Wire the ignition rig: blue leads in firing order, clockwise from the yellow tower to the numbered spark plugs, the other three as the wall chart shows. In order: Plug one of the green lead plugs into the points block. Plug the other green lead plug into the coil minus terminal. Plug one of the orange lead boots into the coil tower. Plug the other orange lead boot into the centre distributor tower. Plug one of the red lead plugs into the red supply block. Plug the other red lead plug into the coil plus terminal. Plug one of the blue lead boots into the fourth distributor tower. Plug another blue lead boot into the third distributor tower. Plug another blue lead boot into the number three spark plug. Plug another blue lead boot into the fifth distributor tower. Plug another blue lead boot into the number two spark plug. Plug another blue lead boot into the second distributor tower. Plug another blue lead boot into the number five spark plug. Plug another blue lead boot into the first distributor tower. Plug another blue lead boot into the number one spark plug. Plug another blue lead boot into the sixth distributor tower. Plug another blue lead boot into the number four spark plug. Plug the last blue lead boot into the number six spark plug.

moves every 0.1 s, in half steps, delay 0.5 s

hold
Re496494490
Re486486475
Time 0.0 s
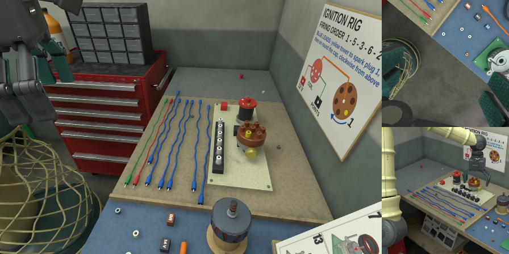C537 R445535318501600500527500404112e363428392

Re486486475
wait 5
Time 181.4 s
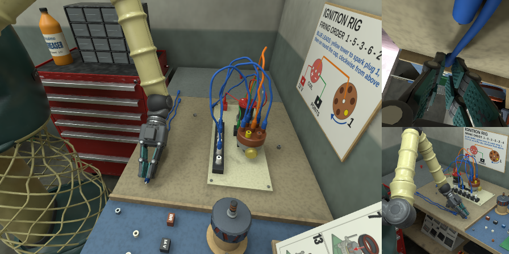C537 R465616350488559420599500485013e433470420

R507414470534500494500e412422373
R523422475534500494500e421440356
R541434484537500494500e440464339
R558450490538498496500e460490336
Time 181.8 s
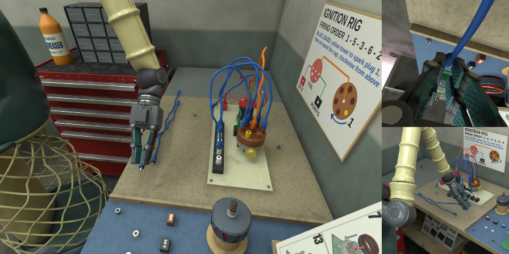C537 R464596345490572432599500485013e420445397

R574464500538496496500e484512346
R585476508537496494500e504532357
R595486515537496494500e522546370
R602492520537496494500e537560381
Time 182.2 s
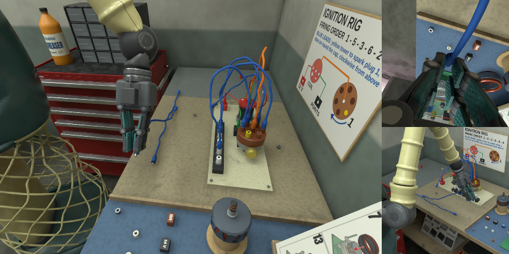C537 R466576339493587452599500485013e401427367

R605498525537498494500e545570390
R603502530540498494500e551578401
R602504534540500494500e555584414
R602506539538500493500e558590425
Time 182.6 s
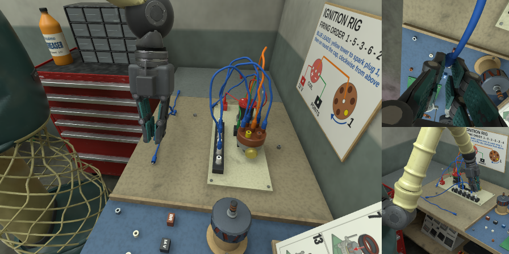C537 R481567339497598478599500487013e397429334

R600512544538502493500
R599514548540504494500
R593518554538504496500
R589524558537504494500
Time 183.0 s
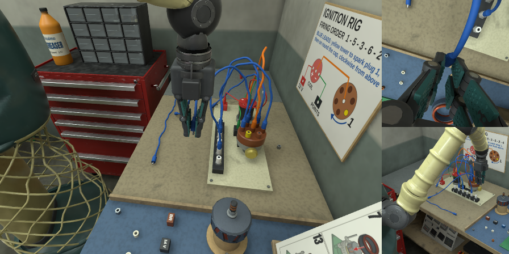C537 R503566343500600506599501490013e406443311

R579530565533504493500
R564536566530504493500
R540536551520504494500
R516534530510502499500
